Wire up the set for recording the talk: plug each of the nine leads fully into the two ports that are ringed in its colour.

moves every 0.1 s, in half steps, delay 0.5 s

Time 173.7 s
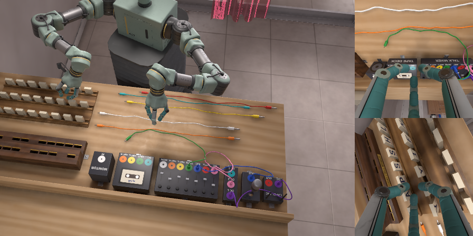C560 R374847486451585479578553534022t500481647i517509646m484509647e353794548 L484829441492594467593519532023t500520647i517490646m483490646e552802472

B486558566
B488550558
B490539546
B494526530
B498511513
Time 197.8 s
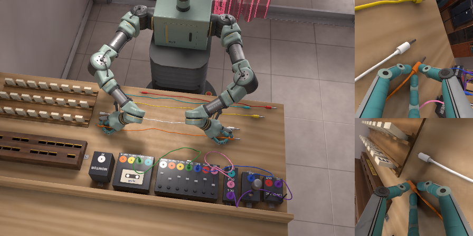C560 R419872457428568515567573486019t500482646i516507646m484507646e420806500 L570872440573568491568427492011t500520647i509495644m491496644e584804476

L499498502i490501495m510501495
Ri500507501m498506502
hold
Ri500508501m498507502
hold
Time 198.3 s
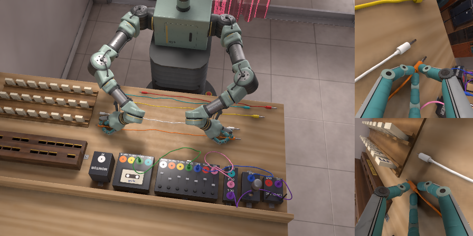C560 R419872457428568515567573486019t500482646i516507646m485508646e420805500 L570872440573568491568427492009t500520647i509499643m492499643e584804476

hold
Rt500503500i483491492m518490491
Ri482491491m519489489
Ri486491493m515491491
Ri489497495m511496494
Rm510499495
Ri490500496m510500495
hold
Rm510500496
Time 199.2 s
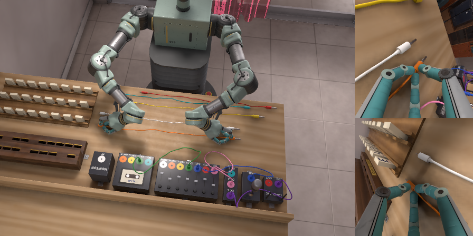C560 R418872457428568515567573486006t500484646i509503643m492503643e420806500 L570873439573568492568427492009t500520647i509498643m492499643e584804476

hold
hold
R509468502494504495500 L492468504495494506500
R518438497488510490500 L480438502490488515500e502464504
R529412490475520480500 L460410496481478526500e505444509
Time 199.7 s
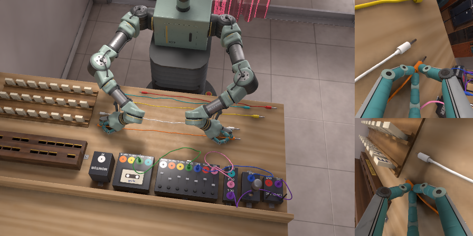C560 R418872457428568515567573486005t500485646i508502643m493501642e420806500 L570873440573568491568427492009t500520647i509498643m492499643e584804476

R536406481466530469500 L442404489474470538500
R538414472456536462500 L427410482469464547500
R538424466453540457500e478468518 L418420474466458552500
R537434463451542455500e474480520 L413430471463456555500
R537438461451544455500e472486521 L412434469463456555500
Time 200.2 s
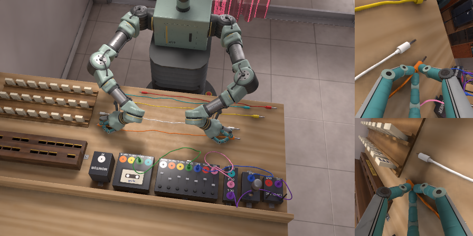C560 R419871457429569515567572484005t500485646i508502644m493501643e420803501 L569871440572569492569428493009t500520647i509498643m492499643e584802476

R537438461448544456500e470490522 L412434469462456557500
R537438461448544456500 L413434471462456557500
R539440462448542456500 L412436472463456558500
R537440463450542454500 L412436472463456558500
R537442463448542456500 L412436472462456557500
